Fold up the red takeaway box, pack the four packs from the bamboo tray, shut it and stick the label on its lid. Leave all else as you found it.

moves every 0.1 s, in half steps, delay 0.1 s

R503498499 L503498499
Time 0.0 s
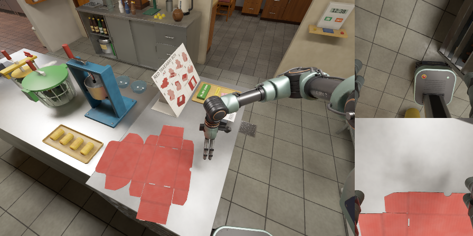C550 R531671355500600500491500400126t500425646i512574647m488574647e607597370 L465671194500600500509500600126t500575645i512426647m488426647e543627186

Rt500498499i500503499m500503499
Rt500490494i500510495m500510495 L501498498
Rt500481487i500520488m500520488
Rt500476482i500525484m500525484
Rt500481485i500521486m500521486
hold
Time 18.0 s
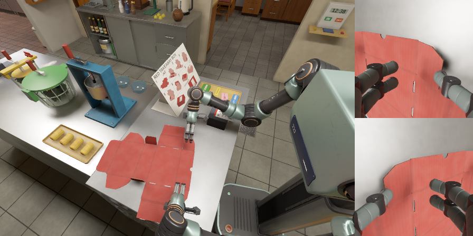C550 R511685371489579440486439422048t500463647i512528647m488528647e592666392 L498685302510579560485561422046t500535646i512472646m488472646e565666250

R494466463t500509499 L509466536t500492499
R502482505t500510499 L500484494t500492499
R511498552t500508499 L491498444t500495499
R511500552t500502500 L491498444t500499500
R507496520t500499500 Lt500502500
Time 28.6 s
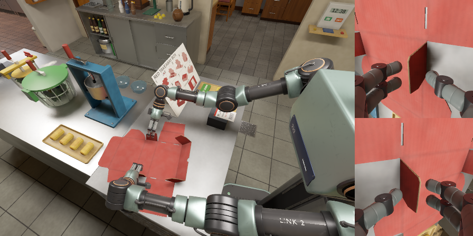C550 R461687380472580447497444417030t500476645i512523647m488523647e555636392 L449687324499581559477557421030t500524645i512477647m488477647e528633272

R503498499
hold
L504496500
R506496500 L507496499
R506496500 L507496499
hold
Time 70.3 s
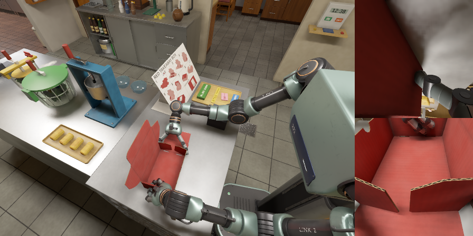C550 R486696358485550415402500518126t500413639i512577645m488578645e572655389 L467693310449574545439506421002t500509644i512487645m488493646e573669268

Rt500512506i500499500m500498500 L503516497501506518500t500491496m500509496
R501498498t500513506i500498501m500498501 L502522496t500492497i500506498
Rt500512506i500494503m500494503 L503528499t500493497i500506498m500508496
Rt500510504i500492503m500492503 L503534499i500505498
Rt500509504i500493503m500493503 L503536499t500493497m500506497
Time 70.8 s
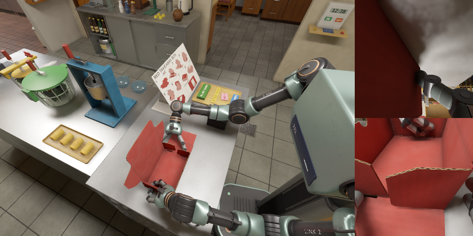C550 R486695358484550415402500518126t500426645i512573647m488572647e572655389 L467695310442567547437499423002t500509645i512487645m488493646e578670267

Rt500508503i500494502m500494502 L503536497t500491496i500503499m500505498
Rt500507502i500495501m500495501 L504536495
Rt500495498i500504498m500505498 Lm500505498
Rt500498499i500502499m500503499
Rt500492496i500506497m500507497
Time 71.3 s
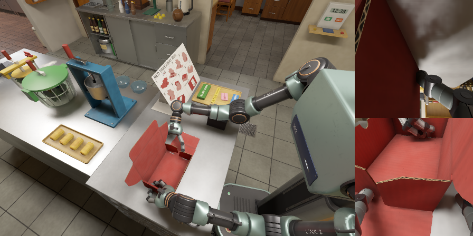C550 R487695358484550415402500518112t500436649i512565649m488564649e571655389 L467696310441566547437499422002t500510644i512488643m488493645e578670267

hold
Rt500496498i500503499
R496502498
R494502498
R494502498
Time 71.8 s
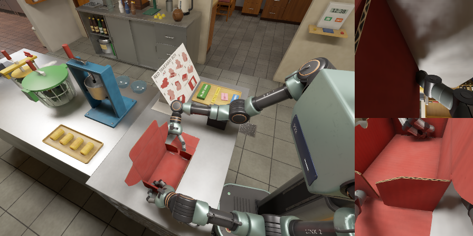C550 R486695358484550415402500518126t500428645i512571647m488571647e571655389 L467696310441566547437499422002t500510644i512488643m488492646e578670267

hold
Lt500492497
hold
R498502499501498503500
R502508501503492514500
R503512503503488519500
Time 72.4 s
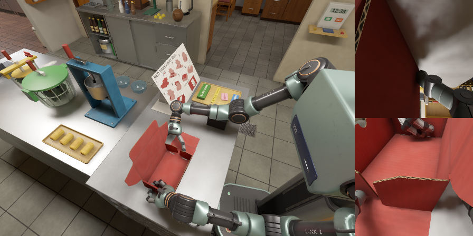C550 R486696358484550415402499517126t500428645i512571647m488571646e571654389 L467696310441566547437499422002t500510644i512488643m488492646e578670267

R501508503502492512500
hold
hold
hold
L504524495498512488500t500495498i500502501m500503499
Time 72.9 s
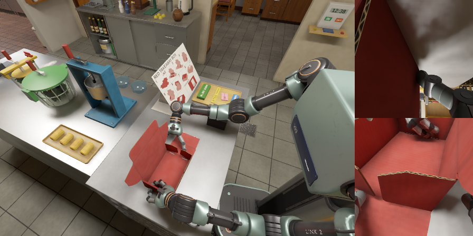C550 R487696358485549414401491512126t500428645i512571647m488571646e571654389 L467696310441566547437499422002t500510644i512488643m488492646e578670267

L502510494499520482500t500499500i500501500m500501500
L500498494502524479500t500501500i500498500m500499500
L500486494505524478500t500501500i500496500m500497500
Rt500502501 L500474494505524478500i500497500
L499468493505524483500m500498500
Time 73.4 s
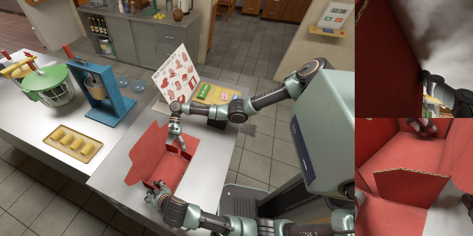C550 R486697358485549414401492512126t500426645i512571647m488571646e571654389 L467695310457572554429509431008t500514646i512486644m488492646e569668263

Rt500503501 L500478496505516489500t500498498
Rt500503501 Li500501499
Rt500503501 L502496501
Rt500503501
Rt500503501 Li500502499
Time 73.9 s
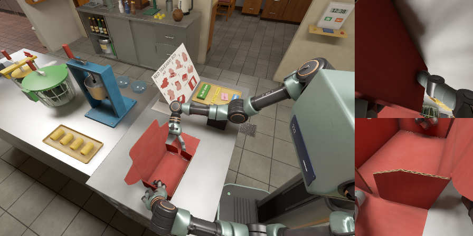C550 R486696358485549414401492512126t500427645i512571647m488571646e571654389 L467691310469574560423517439009t500513644i512485644m488490646e562665260

L502500501502502501500
Rt500504501 L501498498505506509500
L502498496511510515500t500500501
L500498496516510519500i500502499
Rt500504502 L500500496516510519500
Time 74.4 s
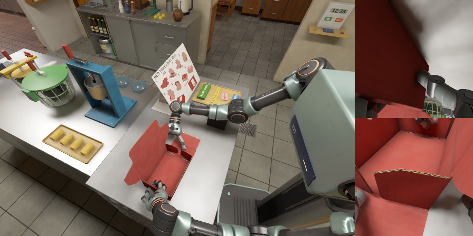C550 R486696358486549414401492512126t500427645i512571647m488571646e571654389 L467691310468570564419515443009t500513644i512485644m488490646e563666257

L500508496512508513500t500499500i500503499
L500516494507506509500t500498499i500504499
L500520494t500497499i500505499
Li500506499
Rt500502500 Li500507499
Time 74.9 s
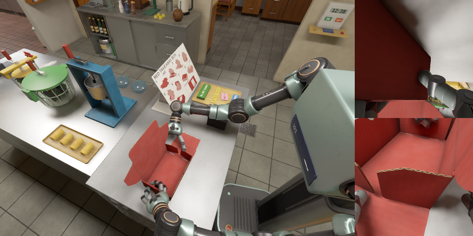C550 R487696359485549414401491512125t500429646i512571647m488571646e571654389 L467689310464561570416511447012t500515645i512482644m488490646e565666254

Rt500501500 L500518494503506503500t500496499i500508499
Lt500496498i500509498
hold
L502520494t500497499i500500502
L503524493t500493498i500501501m500503499
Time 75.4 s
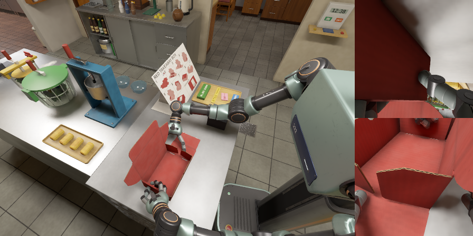C550 R487696358485549414401492512126t500429646i512571647m488571646e571654389 L467690310464561570416511447011t500514645i512482644m488490646e565666254

Rt500501500 L501528492t500488495i500505499m500507497
L501532492t500485494i500510497m500510496
L503534493
L503534493
L503534493
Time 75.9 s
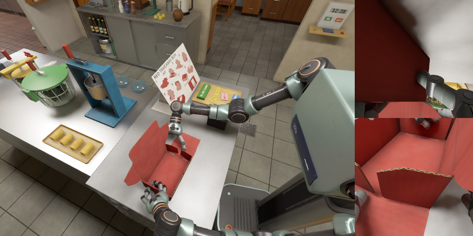C550 R487696358485549414401491512126t500429646i512571647m488571646e571654389 L467690310463562570416511446010t500512644i512480645m488491645e565666254

Rt500500501 Lm500507497
Rt500499500
L503532493t500491496i500506499m500505498
L503520493502506501500t500497499i500502500m500502500
L504508495501504498500t500501500i500499500m500499500
L503498499499502497500m500500499
L502490501495498496500m500501499
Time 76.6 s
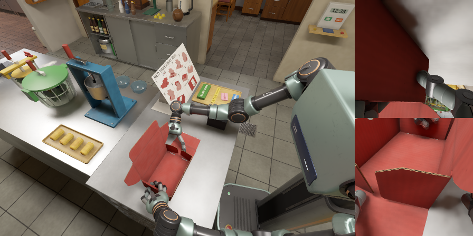C550 R486696358485549414401492512126t500427645i512571647m488571646e571654389 L467690310464564568417512445010t500512644i512480644m488491646e564666255

L501496503492494494500t500499500i500501500
Rt500503501 L500504504489490491500
L500512504486488488500m500503499
L500516504485488485500i500502500m500504499
L501512503489492491500i500504500
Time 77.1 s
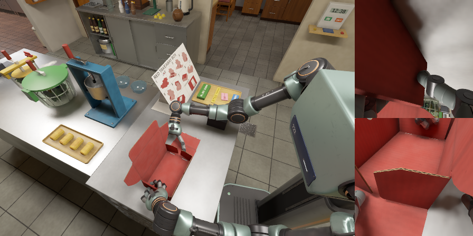C550 R486696358485549414401492512126t500427645i512571647m488571646e571654389 L467691310465572560422513439011t500513645i512480644m488489646e563666260

Rt500503501 Li500506500m500504499
L502500501500498500500i500507499
hold
Lt500498499
Rt500503501 Li500503500
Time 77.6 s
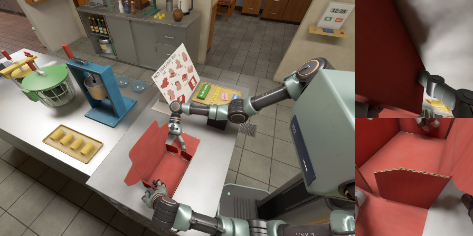C550 R486696358485549414401492512126t500427645i512571647m488571646e571654389 L467692310466576555425513435007t500513645i512486644m488492645e563665263

hold
L500502500
L499502502
Lt500498499i500503499
Rt500504501 Lm500501499
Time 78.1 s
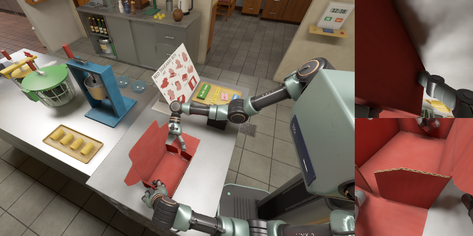C550 R486696358486549414401492512126t500427645i512571647m488571646e571654389 L466693310466576555425513435006t500513644i512488645m488492645e563665263

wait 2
Lt500481492i500489499m500514491
Li500485502m500515491
Rt500504502 Li500480505m500514492
Lt500485494i500480504m500516492
Lt500486494i500479502
Li500479500
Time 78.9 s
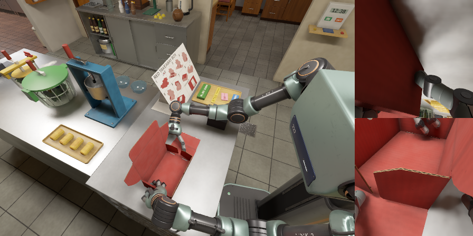C550 R486696358486549414401492512126t500427645i512571647m488571646e571654389 L466693310466576555425513435011t500509644i512469648m488492644e563665263

Li500479499
Li500480498
Rt500505501 Li500484498
hold
hold
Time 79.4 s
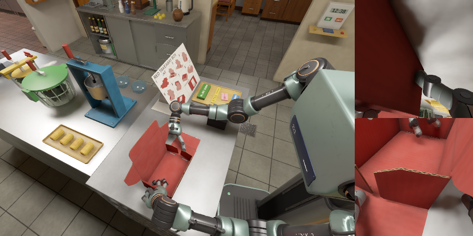C550 R486696358486549414401492512126t500427646i512571647m488571646e571654389 L466693310466576554425513435026t500509644i512440647m488492644e563665263

hold
Rt500505502 L502500501509508499500
L501502498520514499500
L500506494522514498500
L500508494518512499500
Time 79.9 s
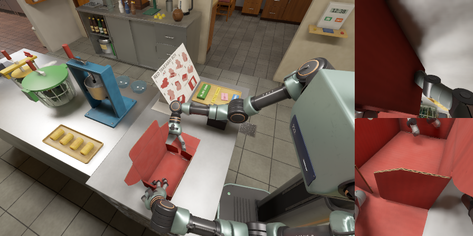C550 R486696358486549414401492512126t500428645i512571647m488571646e571654389 L466693310468573561422517439028t500508644i512435647m488491645e561665259

L502514496511506500500
L502520496i500495500
L503526497i500499502
L503532497i500502503
L503532497i500505504
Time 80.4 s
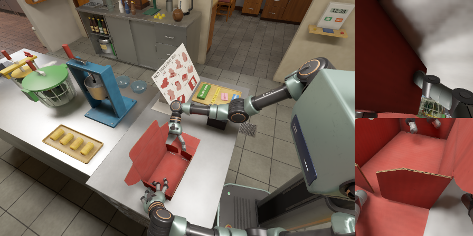C550 R487696359486549414401491512125t500429646i512571647m488571646e571654389 L466693310471568567420522444031t500507643i512427645m488490645e560664256

Rt500503501 Li500507505
hold
hold
Rt500502500
L502534496504506502500
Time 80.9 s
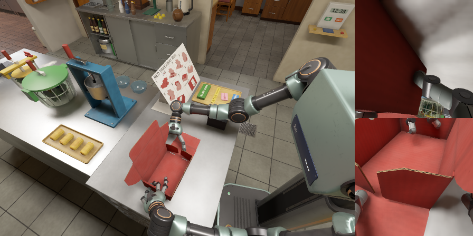C550 R487696359486549414401491512125t500429646i512571647m488571646e570654389 L466693310471569567421522443033t500507643i512424646m488491645e560664257

Rt500501500 L502536496
L502540496
L502544496
L502548496
Rt500500501
Rt500499500
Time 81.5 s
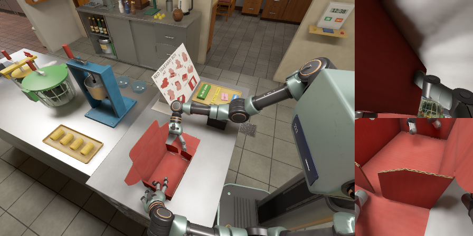C550 R487696359485549414401491512125t500430646i512571647m488571646e570654389 L466693310471569567421522443033t500507643i512424646m488490645e559664257

hold
hold
R503502497503506499500t500490495i500508497m500508497 L502544496t500492497i500506503m500511495
R512494496503512497500t500482489i500517491m500516491 L502540496
R519494495504516495500t500473482i500525486m500524486 L503536497
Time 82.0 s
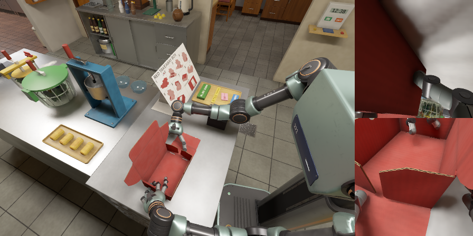C550 R488696359483550415401491514126t500426644i512574646m488575645e572655389 L466694310471569566421522443034t500507643i512423645m488490645e559664257

R518494492504518495500t500471477i500525484m500525484 L503532499
R517498490502520494500t500478480 L504528500
R518502488503520493500t500485484 L504524500t500495498i500504502m500507497
R519502486503520493500t500489488 L506520502
R518502488505520493500 L506516502
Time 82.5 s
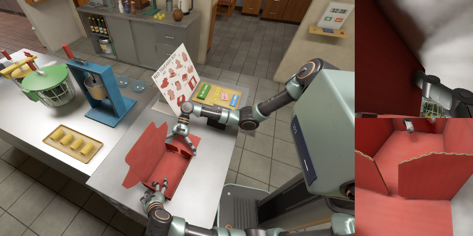C550 R493695356472554421405496531126t500401626i512601629m488600630e585664386 L465694309472569567420523444033t500507643i512424646m488490645e559664256

R519502486505520493500t500491493 L506512502
R518502483502520494500t500495497 L506508502
R514502476502514496500t500496498 L506504500t500497499i500501500m500504498
R508502469502508496500t500499499 L504500500501502503500i500499500
R505502478501504498500t500499499
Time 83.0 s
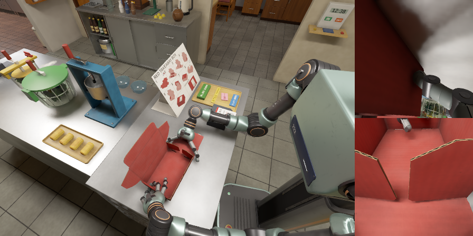C550 R496696353463558427411499545126t500399626i512601629m488600630e596669379 L466694310472568568420523445033t500507643i512425647m488490645e559664256

Lm500506498
R503500499
hold
hold
hold
hold
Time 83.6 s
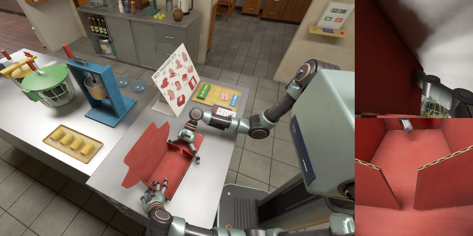C550 R497696350462559428412500547126t500398626i512601629m488600630e597669376 L466693310473568568419522445034t500507643i512423646m488489645e560664256

R504498500
hold
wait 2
R500500500500502500500t500508508i500490506m500490506
R500498500500504500500t500512510i500487508m500487508
R498498499500504500500t500512510i500487508m500487508
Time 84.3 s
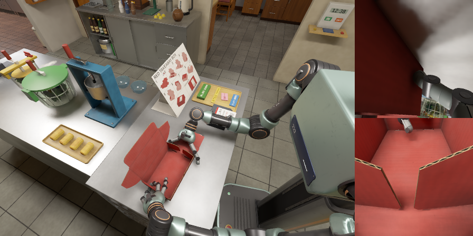C550 R497696350462559429412500547126t500401629i512597632m488596632e597670376 L466693310473568568419522445034t500507643i512423646m488489646e560664256

R498498499500504500500t500514510i500488508m500489508
R498498499500506500500t500512508i500488508m500488508
R498498499t500500501i500488507m500488507
R496498498500504500500t500496497i500488507m500499500
R496498500500506500500t500501501i500501500m500499501
